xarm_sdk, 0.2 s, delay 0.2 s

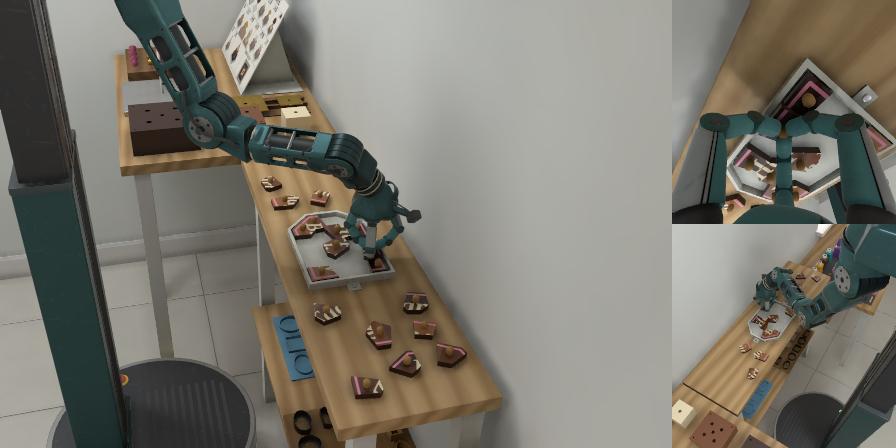R 489 -223 22, 0 0 -100, -99 -13 0, 8, tips 0 -13 134, 10 6 135, -11 6 135. Base. Camera 80 -1349 856, 24 81 -54, 96 -27 3
arm.set_servo_cartesian([489.5, -223.2, 21.6, 180.0, 0.1, -82.6])
arm.set_gripper_position(46)
arm.move_thumb(0.0, -13.0, 134.5)
arm.move_index(10.1, 5.8, 134.7)
arm.move_middle(-10.6, 6.1, 134.9)
base.move(0.0, 0.0, 0.0)

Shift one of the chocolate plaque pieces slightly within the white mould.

arm.set_servo_cartesian([489.4, -223.1, 14.0, 180.0, 0.0, -82.6])
arm.set_gripper_position(0)
arm.move_thumb(0.0, -7.9, 131.4)
arm.move_index(1.1, 0.8, 127.6)
arm.move_middle(-3.6, 2.1, 129.9)
base.move(0.1, 0.0, 0.0)
